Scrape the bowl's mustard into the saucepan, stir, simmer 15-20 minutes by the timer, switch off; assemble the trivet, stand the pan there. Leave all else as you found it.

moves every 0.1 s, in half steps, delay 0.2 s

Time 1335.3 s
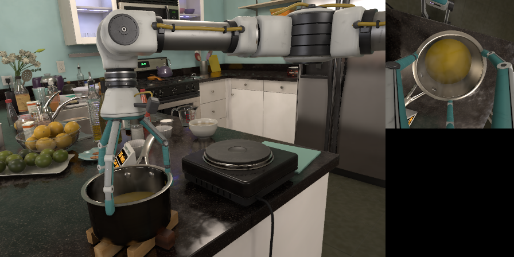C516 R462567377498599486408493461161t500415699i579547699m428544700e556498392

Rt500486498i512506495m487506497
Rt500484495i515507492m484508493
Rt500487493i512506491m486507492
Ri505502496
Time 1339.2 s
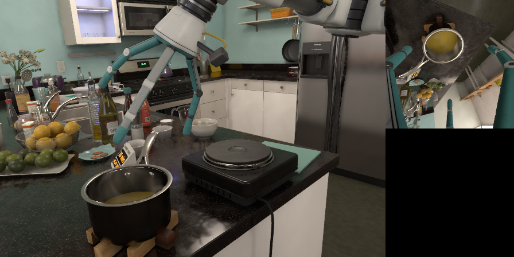C516 R471530373446584508423455454175t500391692i595554692m406555692e587486414

hold
hold
hold
hold
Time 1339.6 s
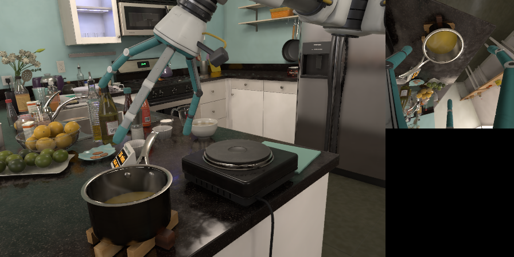C516 R471530373446584508423455454175t500391692i595554692m406555692e587486414

hold
hold
hold
hold
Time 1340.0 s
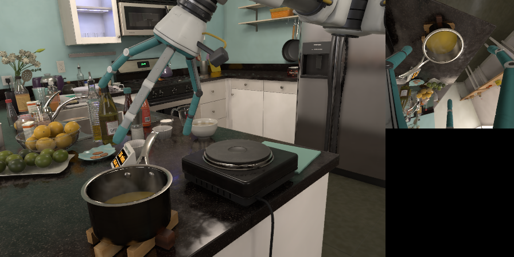C516 R471530373446584508423455454175t500391692i595554692m406555692e587486414

hold
hold
hold
hold
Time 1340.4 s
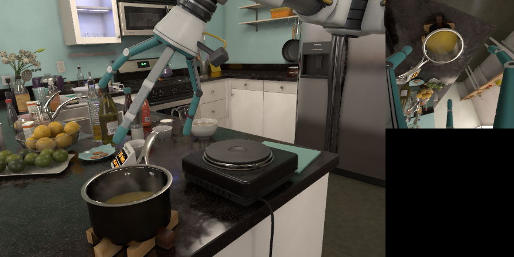C516 R471530373446584508423455454175t500391692i595554692m406555692e587486414

done
